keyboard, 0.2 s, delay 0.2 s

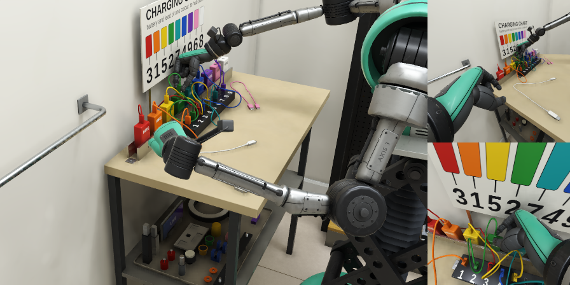R -82 629 1440, -30 85 -44, -88 -7 47, 2, tips 13 34 125, 16 57 127, 7 45 64, -11 43 57, -22 42 51. L -46 582 975, 19 78 59, 54 42 -73, 8, tips 15 -31 125, 15 -64 125, 6 -44 74, -10 -40 66, -21 -39 60. Base. Camera 744, 2 50 87, 100 -4 0

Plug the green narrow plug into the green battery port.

R> a1 f1 e1 l1 x2
